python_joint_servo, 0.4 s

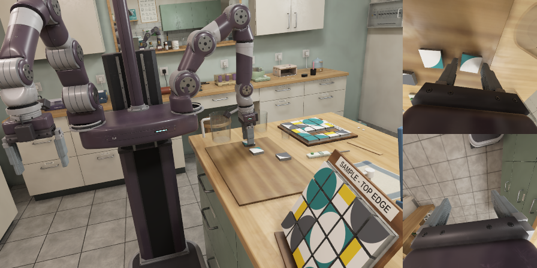R joints 9 17 6 108 0 50 -9, 424 -243 232, 0 0 -100, 0 100 0, 94. L joints 93 30 19 134 -6 -6 -2, 49 443 37, 1 5 -100, -100 7 0, 54. Torso joints 775. Base. Camera 1134 22 515, -92 18 -35, 23 97 -9
right.servo_j([0.150, 0.293, 0.098, 1.882, 0.000, 0.870, -0.151])
right.gripper.move(0.094)
left.servo_j([1.626, 0.531, 0.326, 2.337, -0.099, -0.101, -0.030])
left.gripper.move(0.054)
torso.move(0.775)
base.move(0.000, 0.000, 0.000)

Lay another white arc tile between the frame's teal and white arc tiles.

left.servo_j([1.630, 0.560, 0.344, 2.314, -0.084, -0.121, -0.049])
left.gripper.move(0.038)
